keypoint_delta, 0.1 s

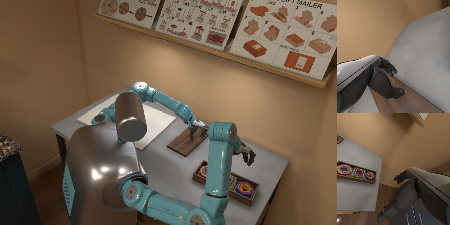R 281 720 741, 0 100 0, 89 0 45, 96, tips 15 -12 123, 21 106 124, 4 106 125. L 224 1022 1268, 0 100 0, -88 0 -47, 46, tips 15 -16 124, 24 -77 125, 6 -78 125. Base. Camera 1110, 3 56 83, 100 -6 0

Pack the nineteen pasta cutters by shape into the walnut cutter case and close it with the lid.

R500500500 L496500519509500494489500508i500500500m500500500 B500500500
